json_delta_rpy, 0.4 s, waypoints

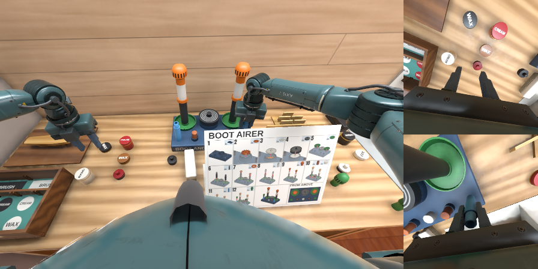R 569 -218 113, 1 1 -100, -21 -98 -1, 25. L 459 362 173, 0 1 -100, 20 -98 -1, 42. Base. Head -3 49. Camera 107 -5 614, 65 -4 -76, -6 -100 0

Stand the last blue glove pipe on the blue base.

{"right": {"position": {"x": 0.0, "y": 0.1, "z": 0.2}, "grip": 0.39}, "base": {"forward": 0.0, "left": -0.2, "turn_left": 0.0}, "head": {"pan": -0.1, "tilt": 0.0}}
